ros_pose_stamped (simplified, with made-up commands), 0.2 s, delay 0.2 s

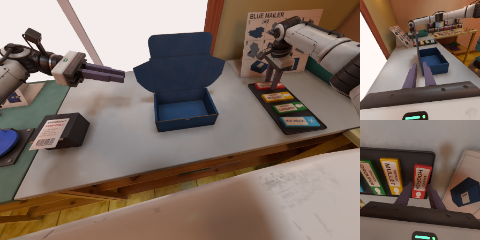R 546 -610 27, -6 -34 -94, 99 -17 -1, 49. L 565 103 169, -9 -95 -31, -100 10 0, 20. Base. Head -14 54. Camera 141 -17 429, 57 -14 -81, -23 -97 0
right_pose: {position: {x: 0.5457, y: -0.6101, z: 0.0273}, orientation: {x: 0.752, y: 0.635, z: -0.137, w: 0.112}}
right_gripper: {position: 0.0490}
left_pose: {position: {x: 0.5653, y: 0.1026, z: 0.1692}, orientation: {x: 0.544, y: -0.599, z: 0.395, w: 0.435}}
left_gripper: {position: 0.0204}
base: {forward: 0.0000, left: 0.0000, turn_left: 0.000}
head: {pan: -0.237, tilt: 0.942}

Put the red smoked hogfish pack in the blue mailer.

right_pose: {position: {x: 0.5319, y: -0.5753, z: 0.0787}, orientation: {x: 0.749, y: 0.640, z: -0.133, w: 0.111}}
right_gripper: {position: 0.0480}
left_pose: {position: {x: 0.5652, y: 0.1023, z: 0.1691}, orientation: {x: 0.544, y: -0.599, z: 0.395, w: 0.435}}
head: {pan: -0.239, tilt: 0.941}
